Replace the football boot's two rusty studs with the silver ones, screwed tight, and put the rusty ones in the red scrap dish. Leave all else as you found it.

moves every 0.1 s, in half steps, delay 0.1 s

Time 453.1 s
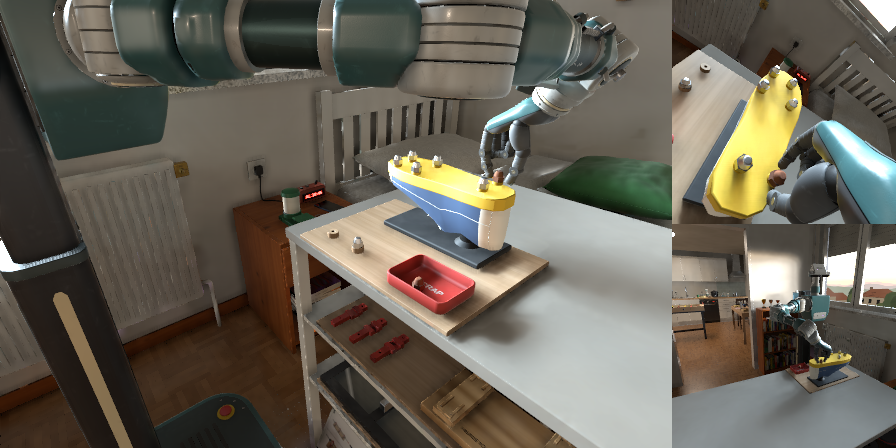C527 R574561406500600499461501592015t515526625i516569625m507544568r490542559l478541554e526504335

R496498499502598498500m500500505r500500504l500500503e466484427
R496498501502584498500m500500502r500500502l500500502
R496498501500576498500m500500502r500500502
R494500499500574500500
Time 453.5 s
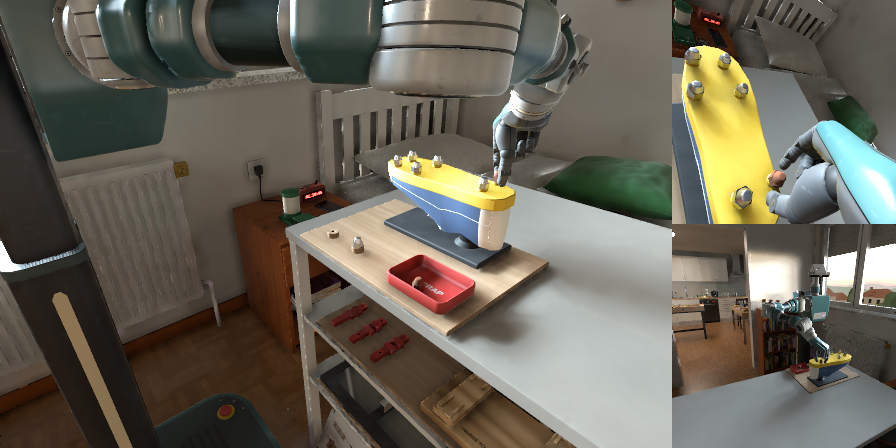C527 R574561405500600499529501596016t515525625i515569625m507543573r490541564l478540558e519501319

R494498501500572500500r500500502l500500501
R496498501500572500500r500499501
R496498501500576500500r500499501
R496498501500582500500l501499501
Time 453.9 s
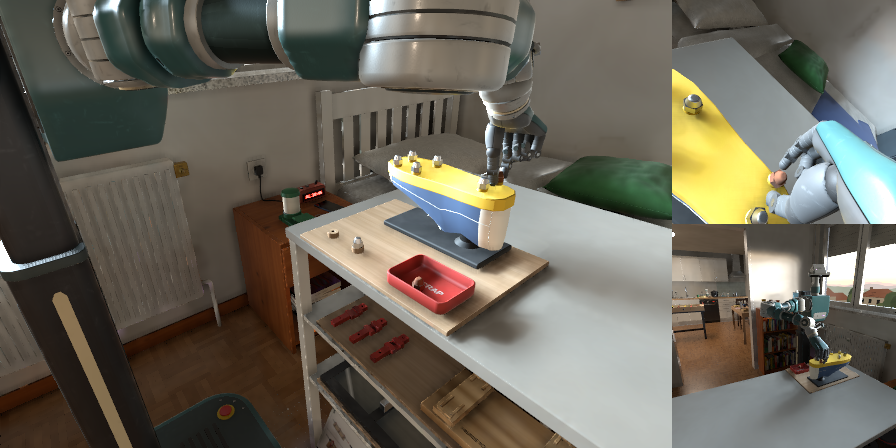C527 R573561405500600499575501566016t515525625i515569625m507544574r490540566l478540559e517500316

R498500502500588500500
R498500500500598500500
R498500500498606500500e536494573
R498500502498610500500
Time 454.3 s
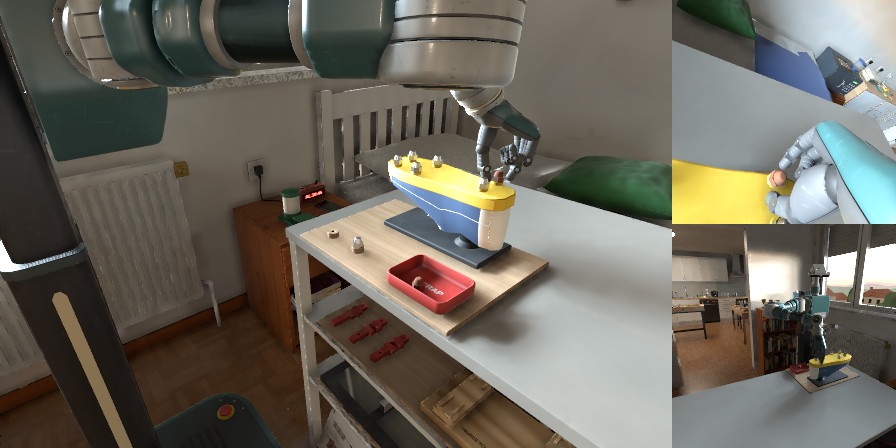C527 R573561405500600501600500503016t515525625i515569625m507544574r490540566l479539560e521501323

R498498502498610500500
R496500499498608502500
R496500499498608502500e524508594
R494500501497610504500
